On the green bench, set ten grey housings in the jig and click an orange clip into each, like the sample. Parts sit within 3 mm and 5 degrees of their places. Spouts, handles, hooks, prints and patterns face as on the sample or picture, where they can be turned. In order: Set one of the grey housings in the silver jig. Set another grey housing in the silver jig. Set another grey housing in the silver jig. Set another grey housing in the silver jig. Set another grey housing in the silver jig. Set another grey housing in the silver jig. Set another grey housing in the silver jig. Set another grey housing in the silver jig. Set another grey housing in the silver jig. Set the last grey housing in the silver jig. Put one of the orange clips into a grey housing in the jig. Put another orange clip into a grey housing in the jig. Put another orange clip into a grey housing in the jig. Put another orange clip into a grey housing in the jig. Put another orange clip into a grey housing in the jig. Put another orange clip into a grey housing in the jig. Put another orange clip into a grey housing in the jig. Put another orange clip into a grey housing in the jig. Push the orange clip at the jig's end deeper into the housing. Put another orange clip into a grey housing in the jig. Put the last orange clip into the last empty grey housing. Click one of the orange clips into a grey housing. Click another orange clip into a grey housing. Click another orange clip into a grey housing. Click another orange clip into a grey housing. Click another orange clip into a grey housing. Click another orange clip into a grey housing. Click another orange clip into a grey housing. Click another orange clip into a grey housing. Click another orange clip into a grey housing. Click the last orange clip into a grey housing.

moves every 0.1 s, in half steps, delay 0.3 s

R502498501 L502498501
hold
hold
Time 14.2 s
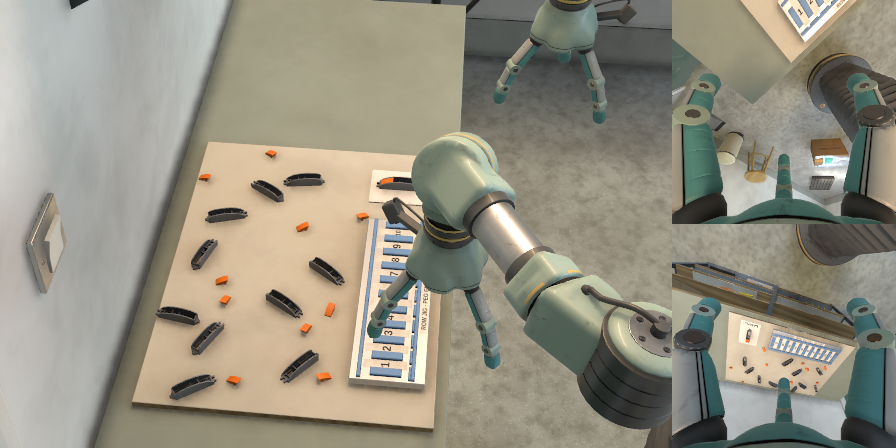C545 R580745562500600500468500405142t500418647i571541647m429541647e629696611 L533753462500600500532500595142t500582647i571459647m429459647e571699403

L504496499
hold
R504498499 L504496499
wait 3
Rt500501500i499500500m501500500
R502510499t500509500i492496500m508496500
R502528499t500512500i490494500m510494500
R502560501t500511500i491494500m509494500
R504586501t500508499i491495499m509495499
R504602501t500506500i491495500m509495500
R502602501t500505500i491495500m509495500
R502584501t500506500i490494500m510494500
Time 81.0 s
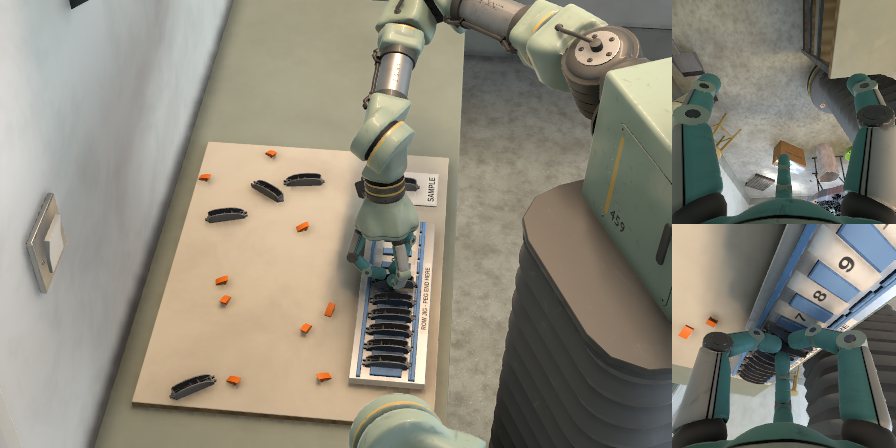C545 R521812530506597475599491488013t500488631i514506633m485506633e537731608 L515753377500600500469500595142t500582647i571459647m429459647e581699353

R503500497519500503500
R502500493522500506500
R502500493522500506500
R503500495516500504500
R501498498509500502500
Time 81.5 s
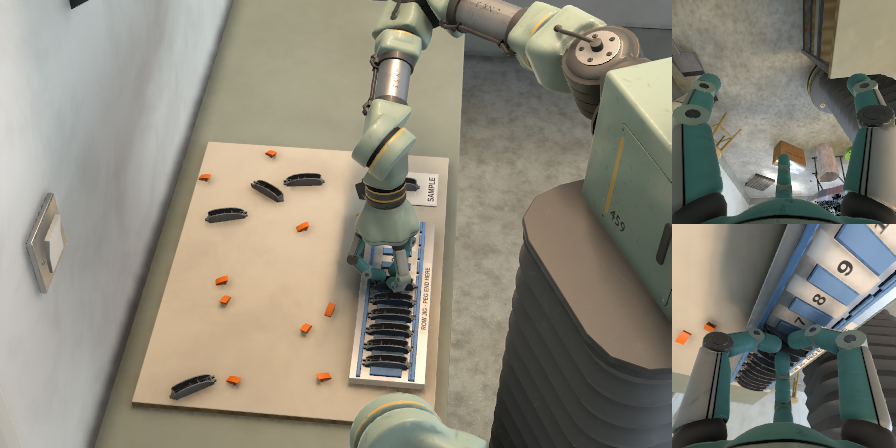C545 R521813531505598482599493487013t500488631i514506633m485506633e535733607 L515753377500600500469500595142t500582647i571459647m429459647e581699353

R502498499
hold
hold
hold
hold
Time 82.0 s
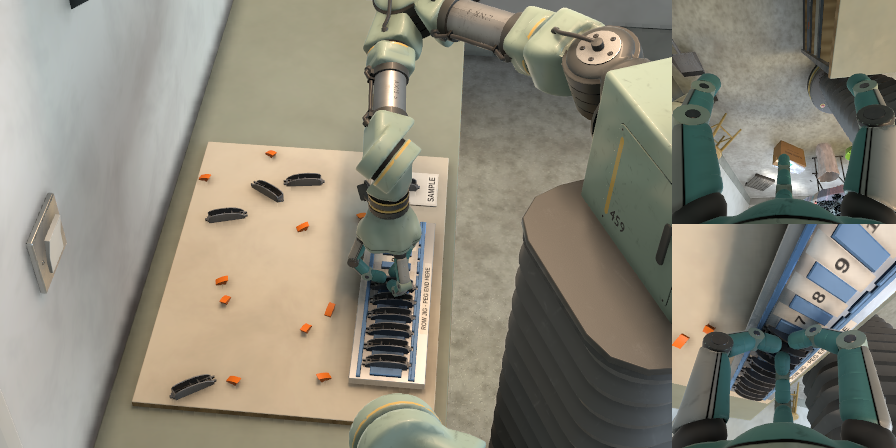C545 R521814530503600491599496487013t500488631i514506633m485506633e530734602 L515753377500600500469500595142t500582647i571459647m429459647e581699353

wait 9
Rt500499500i495500497m505499497
Rt500495501i499502499m501502499
Rt500492502i503504500m497504500
Rt500493502i504505500
Ri504504500m496503500
Rt500498500
Ri501501500m499501500
hold
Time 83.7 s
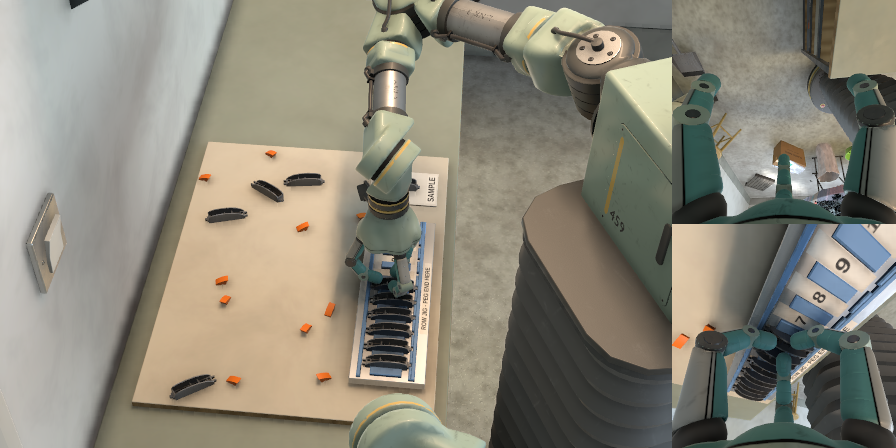C545 R521814530503600491599496487021t500481632i516509633m484509632e530734602 L515753377500600500469500595142t500582647i571459647m429459647e581699353

hold
hold
R502492501
R501484502
R484474511502498501500
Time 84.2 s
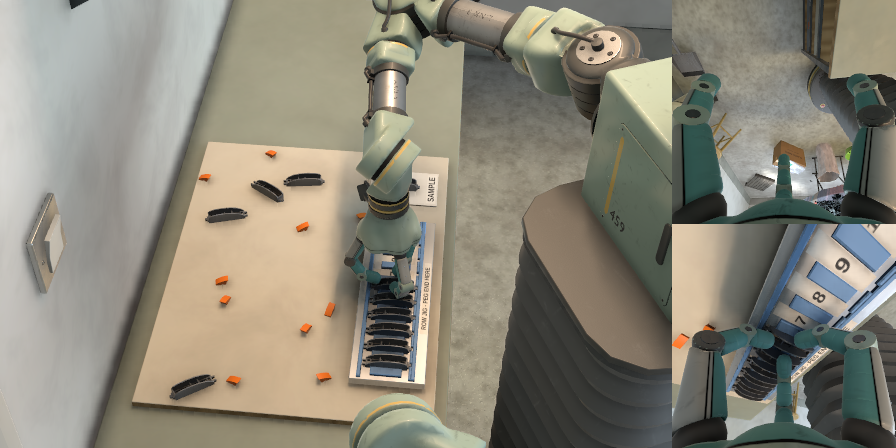C545 R521814530503600491599496487026t500479632i518511633m482511632e530734602 L515753377500600500469500595142t500582647i571459647m429459647e581699353

R461466523502496501500
R427470543505490503500
R400480560507486502500
R381490572509484504500e493472498
R372494576509484504500
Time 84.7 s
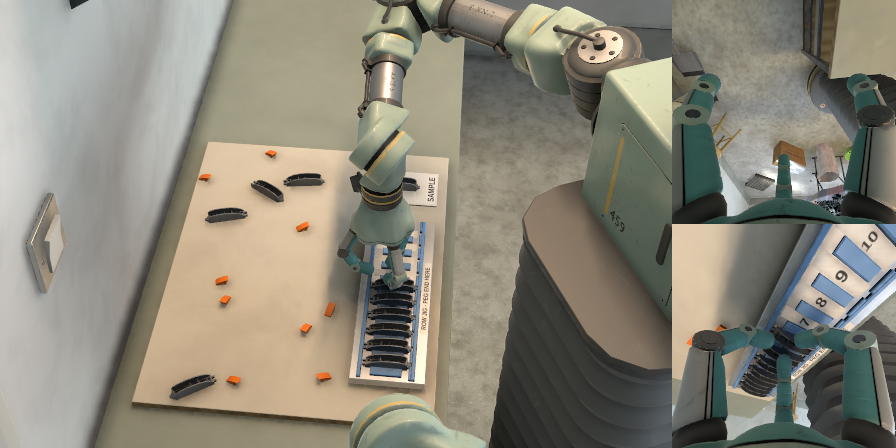C545 R517810533503600492599497488026t500479632i518511633m482511632e531732603 L515753377500600500469500595142t500582647i571459647m429459647e581699353

R368496577509482504500
R370498577509482504500
R369496575509482504500
R369496575511482503500
R368496577511482503500
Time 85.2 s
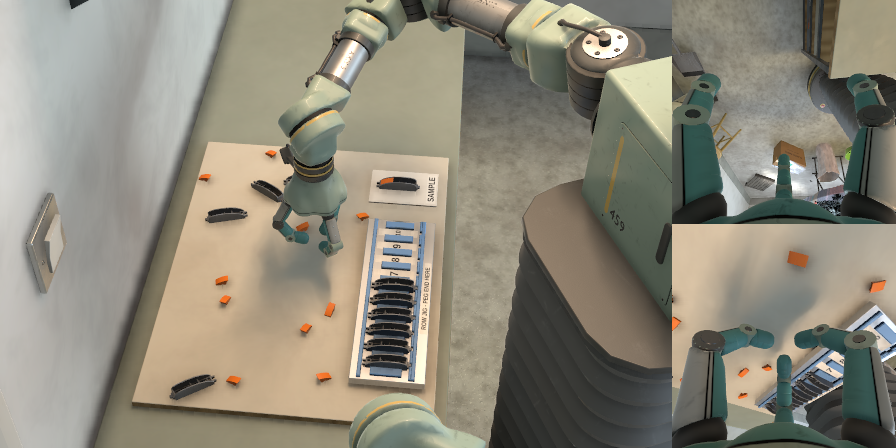C545 R490808549502600498600498500026t500479632i518511633m482511632e530727603 L515753377500600500469500595142t500582647i571459647m429459647e581699353

R370498577511482503500
R384506569509484504500
R406514557507486504500
R438518538505490503500
R466516522505494503500
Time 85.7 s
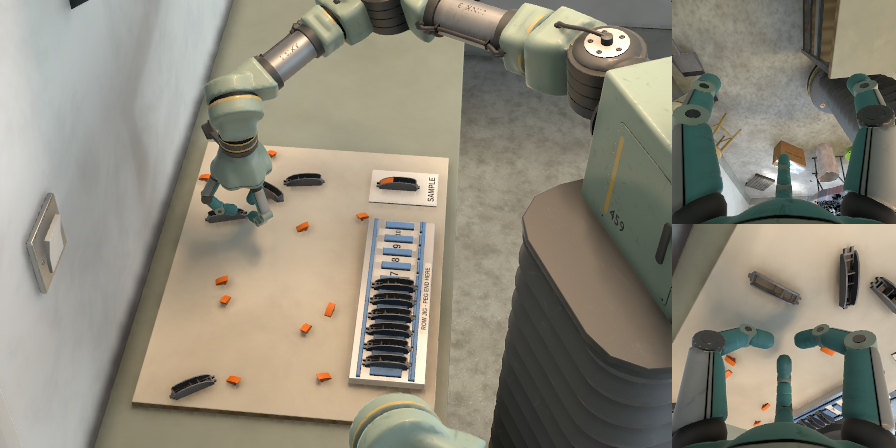C545 R461808566500600506599499513026t500479632i518511633m482511632e522726595 L515753377500600500469500595142t500582647i571459647m429459647e581699353

R488510508
hold
hold
hold
hold
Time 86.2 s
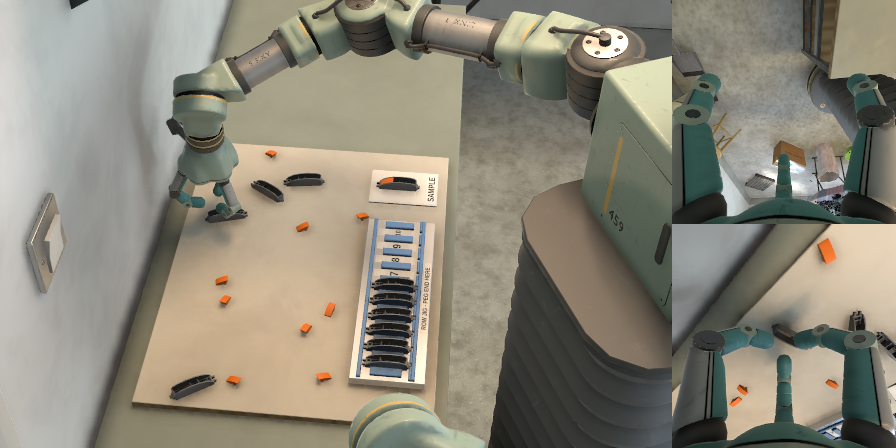C545 R450812572499600509598499519026t500479632i518511633m482511632e515730586 L515753377500600500469500595142t500582647i571459647m429459647e581699353

hold
hold
R506496498
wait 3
R502506499
R504516499
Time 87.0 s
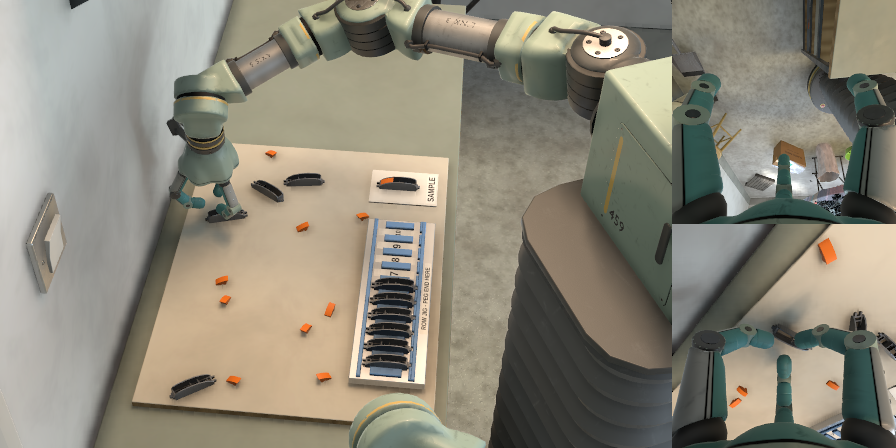C545 R450812572498600509598500519026t500479632i518511633m482511632e515730586 L515753377500600500469500595142t500582647i571459647m429459647e581699353

R504524499
R504522499
R502516499
R502508499
R504502499
